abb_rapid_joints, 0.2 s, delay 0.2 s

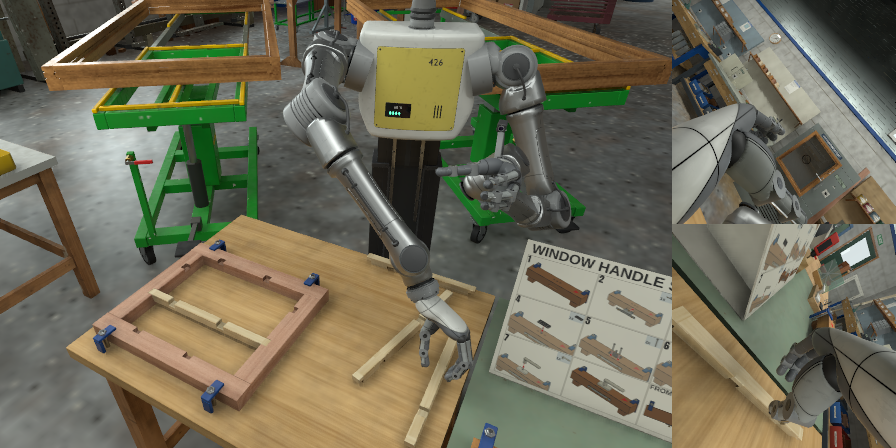R joints 92 17 -119 65 -113 12 -157, 696 70 74, 36 -15 -92, 36 93 -1, 36, tips 14 25 134, 25 77 135, 7 76 135, -11 77 131. L joints 19 23 -31 127 -24 -38 136, 605 74 453, 50 -85 16, -84 -52 -14, 104, tips 9 10 133, 25 -112 135, 6 -113 135, -11 -113 131. Torso joints 776. Base. Camera 1316 -57 821, -82 -11 -56, -13 99 0
T_ROB_R: MoveAbsJ [91.6,16.7,-119.3,64.6,-113.3,12.4,-156.5], vmax, fine, tool0;
T_ROB_R: g_MoveTo 35.9;
T_ROB_R: Set_thumb [14.3,24.6,134.3];
T_ROB_R: Set_index [24.7,76.9,135.2];
T_ROB_R: Set_middle [6.5,76.4,135.3];
T_ROB_R: Set_ring [-11.0,76.9,131.2];
T_ROB_L: MoveAbsJ [18.9,23.3,-31.0,127.3,-24.3,-37.8,136.4], vmax, fine, tool0;
T_ROB_L: g_MoveTo 103.7;
T_ROB_L: Set_thumb [8.8,9.9,133.1];
T_ROB_L: Set_index [24.9,-112.5,134.8];
T_ROB_L: Set_middle [6.5,-112.5,135.3];
T_ROB_L: Set_ring [-11.4,-113.2,131.3];
Set_torso [776.0];
Set_base [0.0,0.0,0.0];

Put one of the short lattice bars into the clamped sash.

T_ROB_R: MoveAbsJ [91.0,17.5,-117.8,65.8,-115.9,13.7,-155.4], vmax, fine, tool0;
T_ROB_R: g_MoveTo 36.5;
T_ROB_R: Set_thumb [14.1,24.5,134.5];
T_ROB_R: Set_index [25.4,77.7,135.9];
T_ROB_R: Set_middle [6.5,77.0,135.4];
T_ROB_R: Set_ring [-11.0,77.2,131.3];
